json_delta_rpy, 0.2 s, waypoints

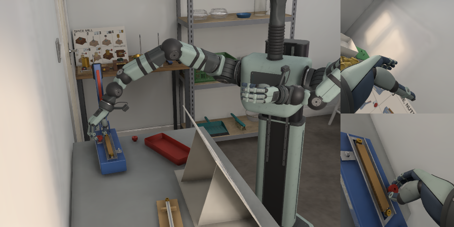R 570 -543 83, 0 -1 -100, 95 -31 0, 18, tips 14 23 104, 20 54 105, 4 53 104, -9 34 50. L 485 49 356, 37 -91 17, -92 -39 -10, 81, tips 13 10 103, 18 -89 104, 3 -89 105, -11 -90 102. Base. Camera 1606 510 755, -77 -52 -37, -54 84 -4

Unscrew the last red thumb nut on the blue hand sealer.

{"right": {"position": {"x": 1.3, "y": -0.4, "z": -0.1}, "rotation": {"roll": 0.6, "pitch": 0.1, "yaw": 15.0}, "grip": 0.05, "thumb": {"thumb_x": 0.0, "thumb_y": 21.0, "thumb_z": -7.0}, "index": {"index_x": -1.0, "index_y": -7.2, "index_z": -2.8}, "middle": {"middle_x": 0.8, "middle_y": -7.6, "middle_z": -3.7}, "ring": {"ring_x": 0.0, "ring_y": 1.0, "ring_z": -2.0}}, "left": {"position": {"x": 0.5, "y": -1.3, "z": -0.3}}, "base": {"forward": 0.0, "left": -0.2, "turn_left": 0.0}}
